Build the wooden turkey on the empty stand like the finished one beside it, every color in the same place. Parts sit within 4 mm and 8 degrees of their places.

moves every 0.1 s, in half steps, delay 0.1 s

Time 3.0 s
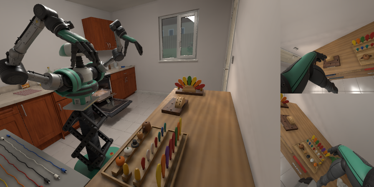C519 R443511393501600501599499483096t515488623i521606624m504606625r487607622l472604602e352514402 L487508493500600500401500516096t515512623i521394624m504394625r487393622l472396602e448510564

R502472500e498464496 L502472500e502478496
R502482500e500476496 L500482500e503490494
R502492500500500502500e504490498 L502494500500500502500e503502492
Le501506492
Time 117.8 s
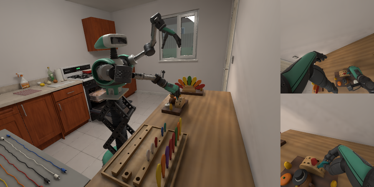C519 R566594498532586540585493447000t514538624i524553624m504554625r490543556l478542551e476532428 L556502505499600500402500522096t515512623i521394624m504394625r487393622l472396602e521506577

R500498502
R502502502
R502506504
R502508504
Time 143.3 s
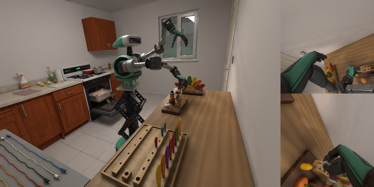C519 R589599538477585452587496450000t514537624i523553625m505552625r490543556l478541551e528532508 L586502557499600500403500523096t515512623i521394624m504394625r487393622l472396602e551506629

hold
hold
hold
hold
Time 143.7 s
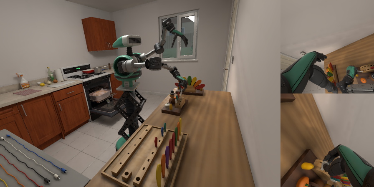C519 R589600537476585453587496450000t514537624i523553625m505552625r490543556l478541551e528532508 L585502557500600500403500523096t515512623i521394624m504394625r487393622l472396602e551506629

R502502498500498500500
R503504496500496502500t499523491m500487493
R503504496500496504500
R503504496502496504500
R503506496502496502500t500524490i498490496m496490495
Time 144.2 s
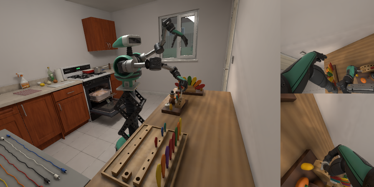C519 R590601537476585452588498452000t514536624i523551625m509552625r490543556l478541551e527532508 L585502557500600500403500523096t515512623i521394624m504394625r487393622l472396602e551506629

R499506494
R495506495t502524490m497488494
R495506493m499486492
R495506493
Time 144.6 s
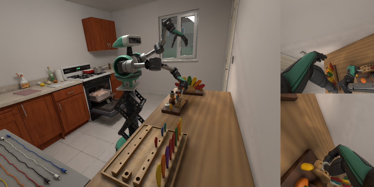C519 R590602535476585453589499454000t512537624i522551625m505553626r490543556l478541551e527533507 L585502557499600500403500523096t515512623i521394624m504394625r487393622l472396602e551506629

R493510491
R500500500t503524490m497488494
hold
hold
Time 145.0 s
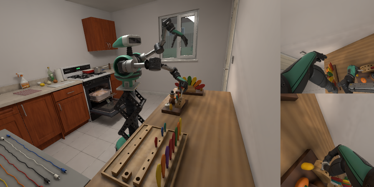C519 R589602535476585452589499454000t513537624i522551625m509552626r490543556l478541551e527533506 L585502558500600500403500523096t515512623i521394624m504394625r487393622l472396602e551506629

Rt504524490m497487493
hold
hold
R500496504498502498500m498486492
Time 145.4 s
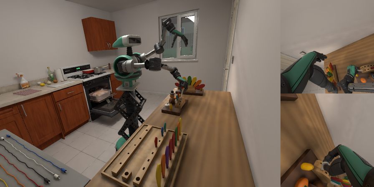C519 R590602535476585453589499454000t513537624i522551625m507553626r490543556l478541551e527533506 L585502557499600500403500523096t515512623i521394624m504394625r487393622l472396602e551506629

R503492508496506497500
R503494508493508493500
R501498506493510493500
R500500502493510493500
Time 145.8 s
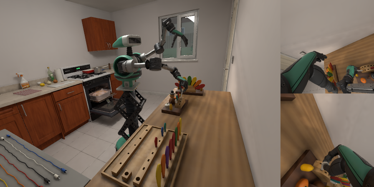C519 R590601536477584451587495451000t513537624i523551625m509552626r490543556l478541551e528533509 L585502557500600500403500523096t515512623i521394624m504394625r487393622l472396602e551506629

R500498502493508493500t505524490i498491496
hold
R498498500498502498500
hold
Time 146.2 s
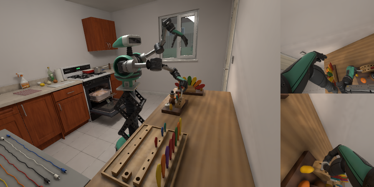C519 R590601537478583449584489446000t514537624i522552625m509552626r490543556l478541551e529534511 L585502557500600500403500523096t515512623i521394624m504394625r487393622l472396602e551506629

hold
R500500500
R500500500504498502500i499491496m496486491
R500500498506496503500
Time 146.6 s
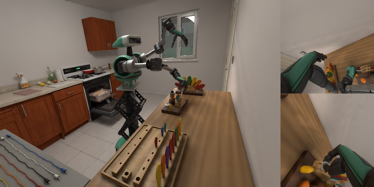C519 R590601537478583449583489446000t514537624i522552625m509552626r490543556l478541551e529534511 L585502557500600500403500523096t515512623i521394624m504394625r487393622l472396602e551506629

R497502494
R495504493
R495506493500498500500
R495506495
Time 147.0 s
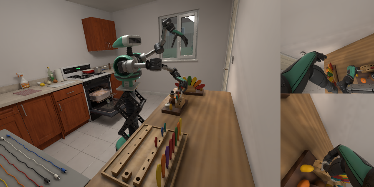C519 R589602536478584451584491447000t514537624i523552625m506552625r490543556l478541551e528534509 L585502557500600500403500523096t515512623i521394624m504394625r487393622l472396602e551506629

R495506495t505524490
R495508491
R500500500
R500498500
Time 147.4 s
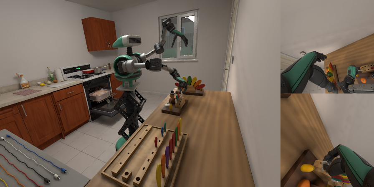C519 R589603535478584450585491448000t516537624i524553625m506551624r490543556l478541551e528534508 L585502558499600500403500523096t515512623i521394624m504394625r487393622l472396602e551506629

hold
hold
hold
hold
R502496502502498502500
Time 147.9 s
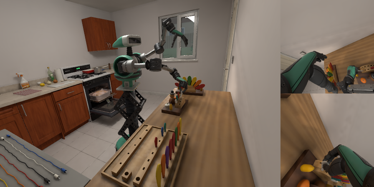C519 R589602535478584450585491448000t516537624i524553625m506551625r490543556l478541551e528534509 L585502557499600500403500523096t515512623i521394624m504394625r487393622l472396602e551506629

R505492505504496503500
R505492505506494503500i497489495m499488493
R500494502509490505500
R500496500509490505500
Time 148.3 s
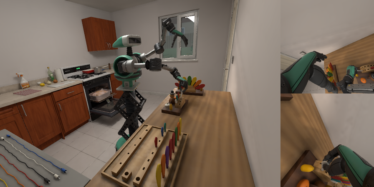C519 R590602536478585452586495450000t516537624i523553625m505551624r490543556l478541551e528534508 L585502557500600500403500523096t515512623i521394624m504394625r487393622l472396602e551506629

R500498498509490505500
R500500498509490505500t502524489i498488495m502489494
R498498500509492505500
R500498500
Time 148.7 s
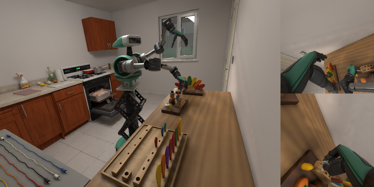C519 R590601536478587456590501456000t516537624i523554625m504550624r490543556l478541551e526533504 L585502557500600500403500523096t515512623i521394624m504394625r487393622l472396602e551506629

hold
hold
hold
R498500500500498500500
R498500500496494498500t501524490
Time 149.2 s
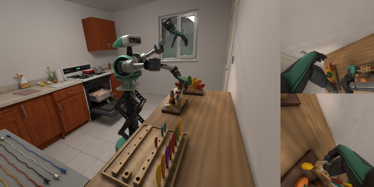C519 R590601536477588457591503458000t516537624i523554625m505551625r490543556l478541551e525533503 L585502557499600500403500523096t515512623i521394624m504394625r487393622l472396602e551506629

R496502500492492499500
R496504498
R495504495
R495506493
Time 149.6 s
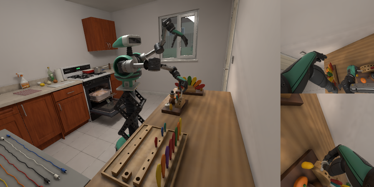C519 R589602536480586453592501461000t516537624i523553625m505551625r490543556l478541551e525533503 L585502557500600500403500523096t515512623i521394624m504394625r487393622l472396602e551506629

R495506493
R495506493
R495506493t500524490m500489494
R495508495
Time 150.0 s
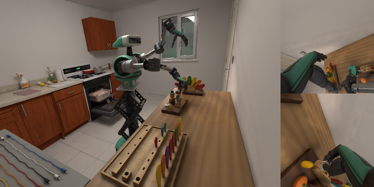C519 R589603534479586453592501461000t516537624i523553625m505551625r490543556l478541551e524533502 L585502557500600500403500523096t515512623i521394624m504394625r487393622l472396602e551506629

R495506495
R495506493
R495506493
R495506493
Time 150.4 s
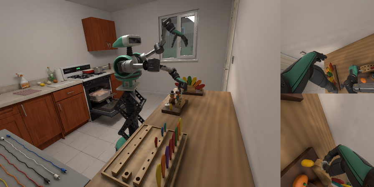C519 R588604533479586453592501461000t516537624i523553625m509551625r490543556l478541551e524534501 L585502557500600500403500523096t515512623i521394624m504394625r487393622l472396602e551506629

R497506492
R497506492
R495506495
R496504497
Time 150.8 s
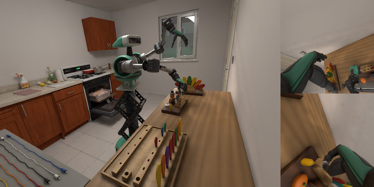C519 R587606531479586453592501461000t516537624i523553625m508551625r490543556l478541551e523534499 L585502557500600500403500523096t515512623i521394624m504394625r487393622l472396602e551506629

hold
hold
hold
R500502498t499513495i499495498m498494497
Rt500499500i500499500m500499500
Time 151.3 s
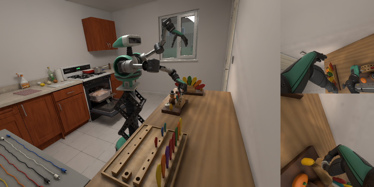C519 R587606531480586453592501462000t516537624i523553625m508551625r490543556l478541551e523535499 L585502557500600500403500523096t515512623i521394624m504394625r487393622l472396602e551506629

Ri500501500m500501500
Rt500499500i500502500m501502500
R498500500t500499500i500503500m500502500
Rt500498500i500503500m500503500
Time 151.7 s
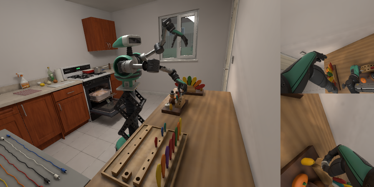C519 R587606531479586453592501461004t516534624i523554625m509553625r490543556l478541551e523535499 L585502557499600500403500523096t515512623i521394624m504394625r487393622l472396602e551506629

R500496504t499492500i501510500m500512500r500499504l500499503
R505494505t499490500i500509500m500513500r500499503
R510486513t499493500i500510500m499512500r500498507l501498506e508488513
R515478522t500498500m498506500r500499504l501499504
